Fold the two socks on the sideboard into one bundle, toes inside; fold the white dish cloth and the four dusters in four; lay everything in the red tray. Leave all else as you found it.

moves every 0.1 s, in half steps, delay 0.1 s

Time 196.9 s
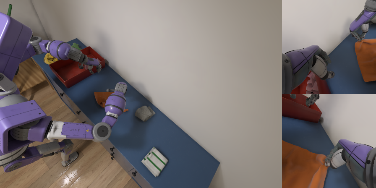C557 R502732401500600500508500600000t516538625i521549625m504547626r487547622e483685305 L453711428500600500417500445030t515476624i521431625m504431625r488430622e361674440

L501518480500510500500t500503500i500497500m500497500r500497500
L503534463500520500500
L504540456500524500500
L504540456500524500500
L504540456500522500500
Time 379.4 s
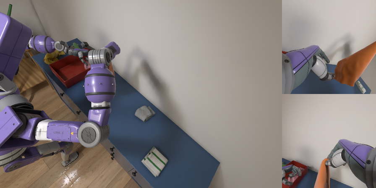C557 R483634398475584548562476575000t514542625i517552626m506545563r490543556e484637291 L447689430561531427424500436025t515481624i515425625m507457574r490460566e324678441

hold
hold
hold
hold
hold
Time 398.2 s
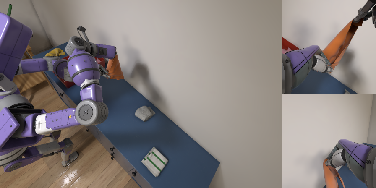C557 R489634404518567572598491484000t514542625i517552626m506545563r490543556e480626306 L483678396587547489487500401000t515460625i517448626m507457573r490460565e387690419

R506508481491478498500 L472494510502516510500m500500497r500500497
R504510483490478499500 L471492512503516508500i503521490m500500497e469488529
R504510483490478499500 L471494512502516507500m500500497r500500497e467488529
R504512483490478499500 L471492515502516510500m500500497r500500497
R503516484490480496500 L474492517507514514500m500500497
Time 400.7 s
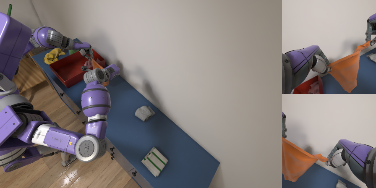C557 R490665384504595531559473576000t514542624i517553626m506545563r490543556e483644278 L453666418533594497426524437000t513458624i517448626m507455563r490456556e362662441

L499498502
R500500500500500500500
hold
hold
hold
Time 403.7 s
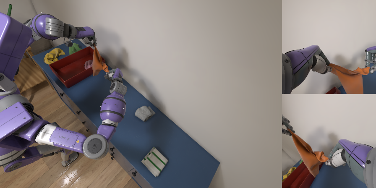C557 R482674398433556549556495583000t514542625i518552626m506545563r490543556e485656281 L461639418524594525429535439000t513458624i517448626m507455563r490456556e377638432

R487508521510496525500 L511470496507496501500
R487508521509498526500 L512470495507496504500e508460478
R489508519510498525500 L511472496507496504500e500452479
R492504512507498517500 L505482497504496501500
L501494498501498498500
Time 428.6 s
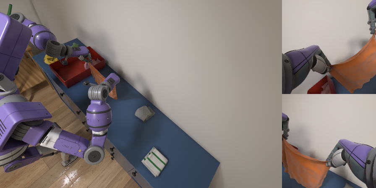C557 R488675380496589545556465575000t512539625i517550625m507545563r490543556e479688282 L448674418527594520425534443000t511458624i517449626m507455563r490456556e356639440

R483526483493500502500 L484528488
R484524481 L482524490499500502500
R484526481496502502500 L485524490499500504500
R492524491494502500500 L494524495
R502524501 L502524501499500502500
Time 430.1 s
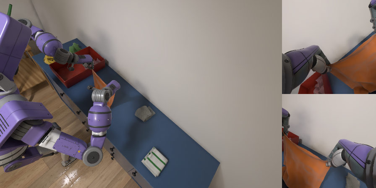C557 R490694381494594533558476578000t511540625i517550625m507545563r490543556e477693281 L450694421520597515423524442000t511457624i517449626m507455563r490456556e358648442

R515520516497502500500 L517520514497498503500
R515520516497502500500 L517520517
R515520516497502500500 L517520517499498502500
R517520517496502502500 L517520517497498503500
R516520519494502500500 L518520516497498503500
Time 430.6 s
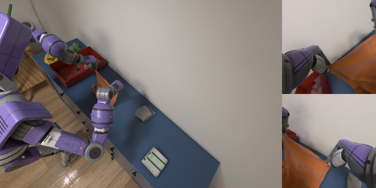C557 R495700386494595530559479578000t511540625i517550625m507545563r490543556e477695286 L455700426517598513423521440000t511457624i517449626m507455563r490456556e361652441

R517520517496504499500 L515520516497498503500
R515522516497504500500 L515520516e511502496
R515520516497502500500 L515520516499498502500
R514522515 L517522514
R514524515500502500500 L514524515
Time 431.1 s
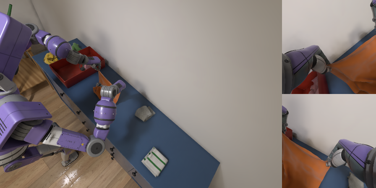C557 R499706390494596526561482577000t511540625i517550625m507545563r490543556e477697292 L459705430514598511424518438000t511457624i517448626m507455563r490456556e364653440

R514524512 L512524513500498500500
R512524513500502500500 L512524513
R512524513 L515524513
R514522512500502500500 L512522513
R508514507 L506514508500498500500
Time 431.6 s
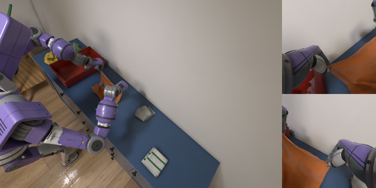C557 R503712394494596526562483576000t511540625i517550625m507545563r490543556e476700295 L463712434513599511424517437000t511457624i517448626m507455563r490456556e367658439

hold
R500500500
hold
hold
hold
R505506504501500498500 L505506504501500498500
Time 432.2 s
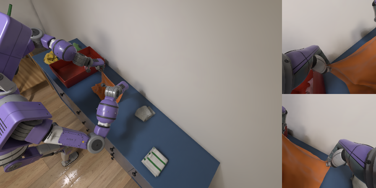C557 R504714395495596526563483576000t511540625i517550625m507545563r490543556e475700296 L464714435513599511425517436000t511457624i517448626m507455563r490456556e368659439

R510512506503500497500 L508512509503500497500
R512516508503500497500 L509516511503500497500
R512514505503500497500 L508514509503500497500
R500510494504500495500 L497510497504500495500
R484508481504500495500 L483508483504500495500
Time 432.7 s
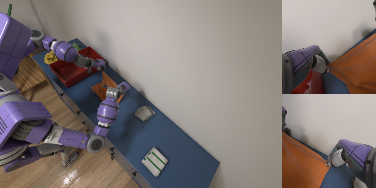C557 R506718396498596529562479575000t511540625i517550625m507545563r490543556e474702295 L465717437516598514425521437000t511457624i517449626m507455563r490456556e368662439

R476506476504500495500 L477506478504500495500e488502505
R477504478 L478504476e488500505
R479506479504500498500 L477504478503500497500e488502505
R477508478505500497500 L478508476504500495500
R477510475504500495500 L478510476504500495500
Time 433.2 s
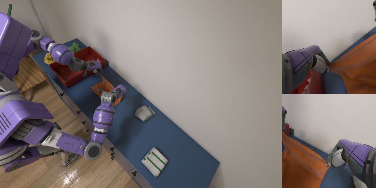C557 R500719390501595533562474574000t511540625i517550625m507545563r490543556e471704286 L460719430520596517426526438000t511457624i517449626m507455563r490456556e365663440

R475514473504500495500 L475514473504500495500
R477516475504500495500 L474518475504500495500
R477518475504500495500 L476518476504500495500
R478520476505500494500 L478520476504500495500
R480522477505500494500 L480524477505500494500e498516499
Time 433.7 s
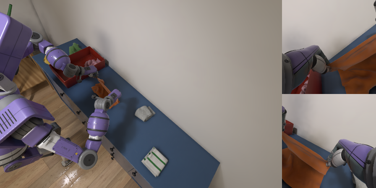C557 R494723383506593537560467573000t511540625i517550625m507545563r490543556e467705275 L453723424525595521428532439000t511458624i517449626m507455563r490456556e362668441

R479526479504500495500 L480526480505500494500
R480526480504500495500 L480526480504500495500
R484526481505502494500 L482526481504500495500
R486526485507502495500 L486526485505500494500
R488528487505500497500 L489528485505500494500
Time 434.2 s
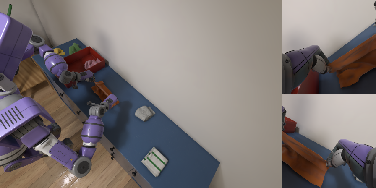C557 R489729379510591541559462571000t511540625i517550625m507545563r490543556e461708268 L449729419529592524429538440000t511458624i517449626m507455563r490456556e362673440

R489528488504500495500 L489528488504500495500
R491528489505500494500 L491528489505500494500
R494528492505500494500 L492528491505500494500e504520493
R495528493505500494500 L494528492505500494500
R495526493504500495500 L495524493504500495500
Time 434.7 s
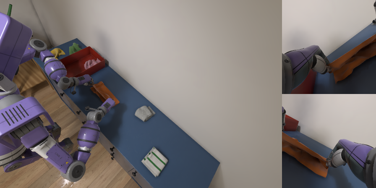C557 R487737376514588545557456569000t511540625i517549625m507545563r490543556e453712264 L447736416534589529432545442000t511458624i517449626m507455563r490456556e362680438

R495516496503502497500 L495516496503500497500
R498504499
hold
hold
hold
R506484508497498503500 L508484507496500505500
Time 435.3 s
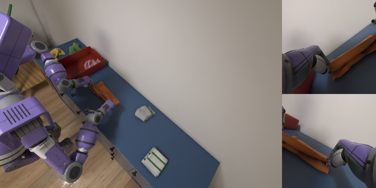C557 R486740375516587546557453568000t511540625i517549625m507545563r490543556e449714263 L446739415536588530432547443000t511458624i517449626m507455563r490456556e362682437

R514468515493498508500 L514468515493500508500
R517462517491500511500 L518462519492500509500e502462510
R516462519491500511500 L518462519492500509500e506458508
R516462519491498508500 L517462517492500509500
R517462517491498508500 L517464517492500509500
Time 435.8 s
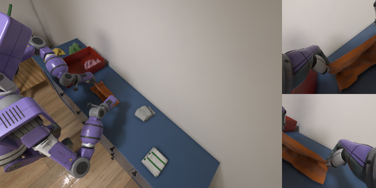C557 R490731379509591541559462571000t511540625i517550625m507545563r490543556e459709268 L450731419529592525429538441000t511458624i517449626m507455563r490456556e362675439

R521470521491500508500 L521472521491500511500
R526478525489502509500 L526476525491500511500
R528484529489500509500 L527480526491500511500
R528482529491500508500 L528482529491500511500e515472497
R528480529491500508500 L528482529491500511500
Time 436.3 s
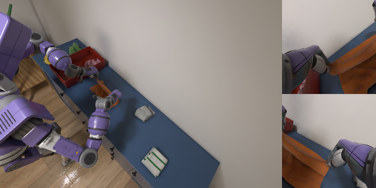C557 R496725386502595531562474574000t511540625i517550625m507545563r490543556e468705279 L456724425520597517426526438000t511457624i517449626m507455563r490456556e364668440

R526482528489500509500 L526482528491500511500
R526482528489500509500 L528482529491500511500
R526484528491500508500 L529484528492500509500
R526496528491500508500 L526494525493500508500
R525508527492500506500 L525508527493500508500
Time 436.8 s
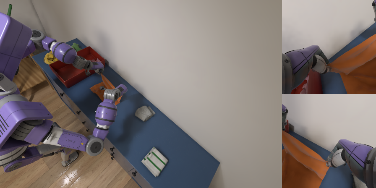C557 R503720393494597522563486576000t510540625i517550625m507545563r490543556e474702293 L463720433511599509424514436000t511457624i517449626m507455563r490456556e368662439

R523514525493500505500 L525514527493500508500e522498490
R526514525493500505500 L525514527495500506500
R526512525493500505500 L523512525495500506500
R525514527495500506500 L524514524495500506500
R525514527495502506500 L525514527495500506500
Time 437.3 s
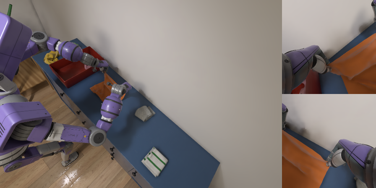C557 R510724401487598515563496577000t510540625i517550625m507545563r490543556e476700307 L470724440503600502424504436000t511457624i517449626m507455563r490456556e376663435

R523512522493502505500 L523514522495500506500
R512508513 L514508515
hold
R500500500
hold
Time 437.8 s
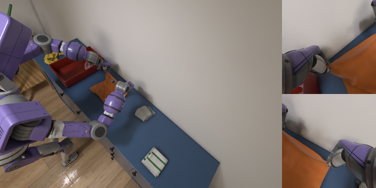C557 R513726404485598512564500577000t510541625i517550625m507545563r490543556e476699312 L473726443500600500423500436000t511457624i517449626m507455563r490456556e379664433

hold
hold
R494504492507500492500 L494506492511498496500
R486510483513502488500 L486510483521496494500
R483512477517502486500 L483512477525496493500e493498505
R481510479517502486500e486522440 L483512477525496493500
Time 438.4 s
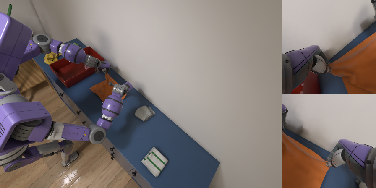C557 R511727402492598519564491576000t510540625i517549625m507545563r490543556e475701308 L471727441503599510425509435000t511457624i517449626m507455563r490456556e378664434

R480512480516502488500 L483510480522498493500
R480510480515500489500 L481508479518498492500
R481508479511500491500 L480508480514498493500
R481506479511500491500 L481508479514498493500
R481508479511500491500 L481508479514498493500
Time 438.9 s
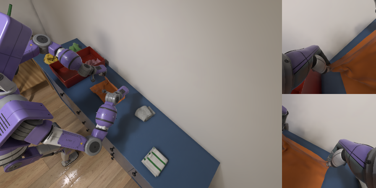C557 R506730396504594533563472573000t510540625i517549625m507545563r490543556e470707291 L466730436511595529428528437000t511457624i517449626m507455563r490456556e376666435

R480508480511500491500 L481508479514498493500
R480508480511500491500 L480510480512498492500
R480510480509500492500 L481510479511500494500e501510498
R483512480509500492500 L481512479511500494500e503508497
R481514479508500491500 L481512479509500492500
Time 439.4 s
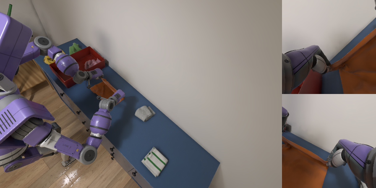C557 R501732391511590542560460570000t510540625i517549625m507545563r490543556e464711281 L461732430517590540431540440000t511458624i517449625m507455563r490456556e376670434

R481512479508500491500 L481512479508498494500
R482512481507500492500 L482514481508498494500
R482512481508502494500 L483512480509498492500
R480514480509502492500 L483512480509500492500
R480514480507500492500 L481514479508500494500
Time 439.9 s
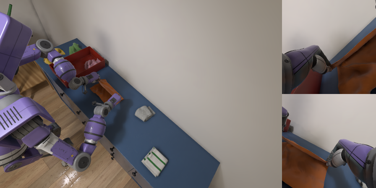C557 R496735385518586548557451566000t510540625i517549625m507545563r490543556e456715273 L456735425523585547435549443000t511458624i517449625m507455563r490456556e376675433

R482514481504500495500 L482514481504500495500e505512494
R482514481504500495500 L482516481504500495500
R483514480505500497500 L483514483504500495500
R483516480505500497500 L481516479504500495500
R485514484504500495500 L484512481504500495500
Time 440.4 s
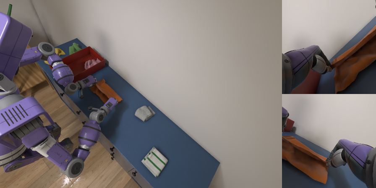C557 R492738381521583552555446564000t510540625i517549625m507545563r490543556e449717268 L452738421527582550437554445000t511458624i517449625m507455563r490456556e376678432

R489510491 L491508489
hold
R500500500
hold
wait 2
R498504496 L497504497
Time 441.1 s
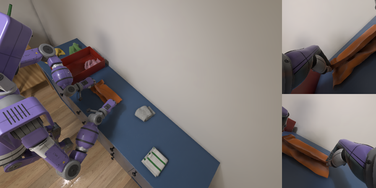C557 R490740379523582553554444563000t510540625i517548625m507545563r490543556e445719266 L450739419528581551437556446000t511458624i517449625m507455563r490456556e377681431

R495508493 L494508495497500500500
R494510492 L492510491
R492508493499500502500 L492508493496502499500
R492508493 L492508493
R494510495499500502500 L494508495498502499500e500500500
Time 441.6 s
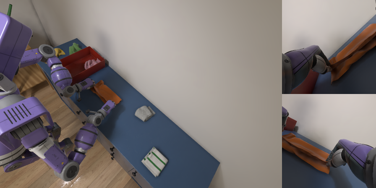C557 R489742377522582552554445564000t510540625i517548625m507545563r490543556e444719265 L449741417528582549437555445000t511458624i517449625m507455563r490456556e376682431

R497506495 L497506495
hold
hold
hold
R500498503497500503500t507521492i503483492m500500501r500500501e514492499 L500498503496500502500t505482493i503518492m500500501r500501501
R500496500495500503500t506506497i501498498m500499505r500498504 L502496501495500503500t504496498i501504498m500501505r500502504
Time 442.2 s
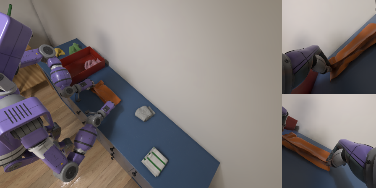C557 R488743376522583551555446564000t510540625i517548625m507545563r490543556e444718264 L448743416529583548437554445000t511458624i517449625m507455563r490456556e375682431

R500494500495500503500t505490499i498515500m500499509r500497507 L500496500493500505500t503512500i498488500m500502508r500502507
R500496500495502503500t505485500i497523502m500501508r500499506 L500496500495502506500t503517500i497479501m500500506r500500507
R499496502495502503500t506483500i497521501m500500506r500499506 L499494502496502505500t503518500i497480499m499500506r500501506
R499496502495500503500t502490500i499510500r500500504 L500494500495500503500t501510500i499490499m499500505r500501504
R502496501493500505500t500497500i500501499 L500496500493500505500t500503500i500499499m500501503
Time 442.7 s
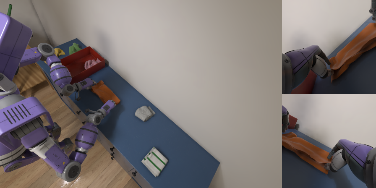C557 R488742376520586547557451566014t515527625i515568626m507545572r490541563e447717264 L448741416526586544434549443014t515473624i515432626m507456571r490458564e374680433

R502496501493500505500m499499501 L502496501493500505500m500500502
R500494500495500503500 L502496501495500503500i500501501
R500494500493500502500 L500496500495502503500
R500496500493502502500 L500496500495502503500
R500496500495502503500 L502496501496500505500
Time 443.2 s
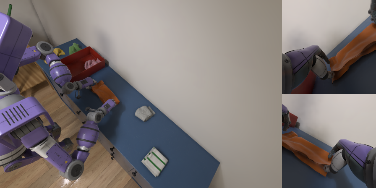C557 R488741376517589542558457569017t515524625i515570625m506543574r490540566e451715265 L448741416523589539432543441018t515476624i515430626m506457574r490460566e373678434

L500498500497500503500
hold
hold
hold
R497498495493500505500 L493498496492502503500
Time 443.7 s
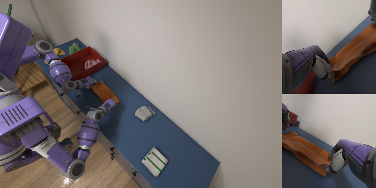C557 R488740376516590540560459569017t515524625i515570625m506543574r490540566e452714266 L448740416521590537431541440018t515476624i515430626m506457575r490460566e373678434

R491494489485500508500 L487494491483502507500e484484512
R488492487482502508500 L484492491482502508500e483480514
R489494485482502508500 L487492491482504508500e481482513
R494488489488500505500 L487488497485504505500
R498482490492498503500 L489482501489504504500
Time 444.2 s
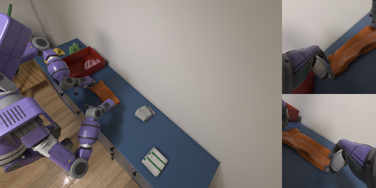C557 R485738372510596527562473573017t515524625i515570625m506543574r490540566e457710267 L444738413516596522427527437018t515476624i515430626m506457575r490460566e368673438

R499478492493498502500 L490478502490504502500
R501478490493498502500 L490478499492506501500
R501478490493496502500 L489478501492504501500
R499480492493496502500 L490480502492504501500
R500488494 L494488500
